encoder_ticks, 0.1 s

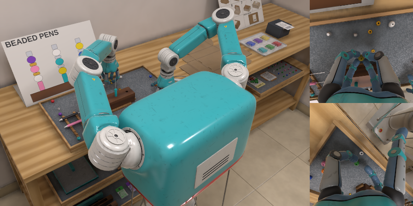R joints 101 66 -100 133 92 -67 -2, 341 -210 52, 0 -1 -100, 5 100 -1, 24, tips 0 -19 111, 90 0 114, 0 19 111, -97 0 108. L joints 108 8 -97 44 -67 73 -1, 562 -59 86, 10 -7 -99, 56 -82 12, 13, tips 0 13 123, 13 0 123, 0 -13 123, -13 0 123. Torso joints 336. Base. Camera -418 564 930, 56 -52 -65, -65 -76 6
3202,2799,914,3565,3098,1286,2024,24,0,-19,111,90,0,114,0,19,111,-97,0,108,3277,2136,950,2549,1289,2879,2036,13,0,13,123,13,0,123,0,-13,123,-13,0,123,336,0,0,2048

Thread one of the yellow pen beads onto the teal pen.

3202,2800,913,3565,3097,1286,2024,24,0,-19,112,94,0,111,0,19,111,-97,0,108,3334,2200,971,2647,1306,2910,2081,0,0,11,122,9,0,122,0,-11,122,-10,0,121,336,0,0,2048
